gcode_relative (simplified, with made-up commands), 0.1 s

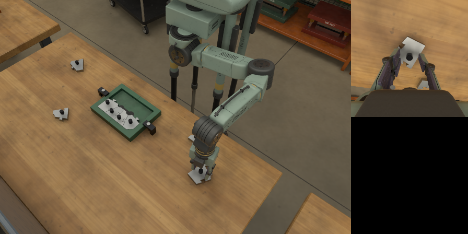R 623 332 46, 0 0 -100, 11 -99 0, 45. Base. Camera 1048 508 963, -49 -34 -80, -56 83 0

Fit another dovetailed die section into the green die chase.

G91 G1 X-0.6 Y0.0 Z-2.1 A0.0 B0.0 C0.0 S5.5
